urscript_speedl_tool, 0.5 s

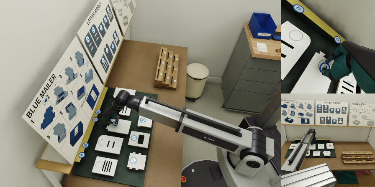R -131 1074 726, 24 97 -5, -94 24 24, 2, tips 15 32 122, 16 63 122, 7 36 87, -9 31 78, -18 32 70. Base. Camera 1139, 2 75 67, 100 -3 0

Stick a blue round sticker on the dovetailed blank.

speedl(in_tool([-0.001, 0.006, 0.003, -0.34, 0.00, 0.00]), a=5)
rq_move(250)
set_thumb([0.000, 0.000, 0.000])
set_index([0.000, 0.000, 0.000])
set_middle([0.000, 0.000, 0.000])
set_ring([0.000, 0.000, 0.000])
set_little([0.000, 0.000, 0.000])
set_base([0.000, 0.000, 0.000])
